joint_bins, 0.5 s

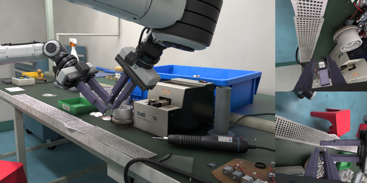R joints 73 22 -83 78 -73 62 -146, 484 54 104, -14 62 -77, -16 75 64, 14. L joints 34 49 -49 110 79 -48 -36, 478 78 87, 30 -71 -64, 95 31 9, 34. Torso joints 332. Camera 18 -603 292, 64 75 -19, 76 -65 0

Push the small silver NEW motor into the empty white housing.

138 138 125 143 126 125 155 0 123 141 138 121 153 129 109 128 128
